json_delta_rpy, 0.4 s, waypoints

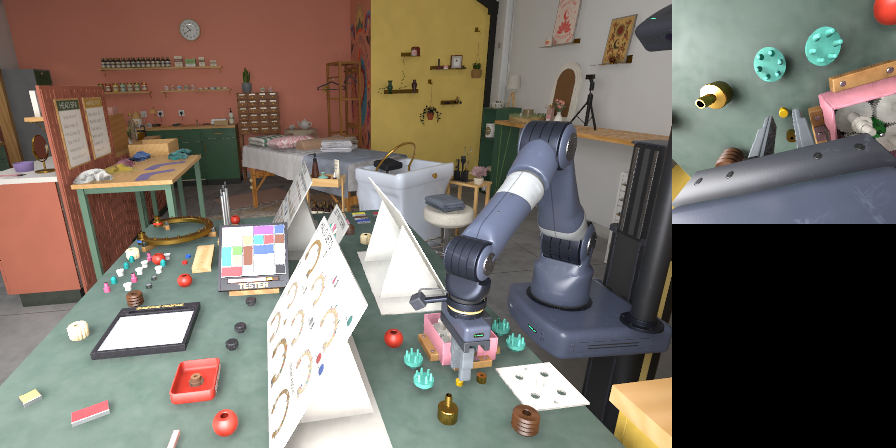R 469 352 37, 0 0 -100, 7 -100 0, 26. Base. Camera 736 997 547, -6 -95 -31, -100 7 -3

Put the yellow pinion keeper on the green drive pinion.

{"arm": {"position": {"x": 0.6, "y": 0.7, "z": -23.5}, "rotation": {"roll": -0.1, "pitch": 0.1, "yaw": 0.0}}}
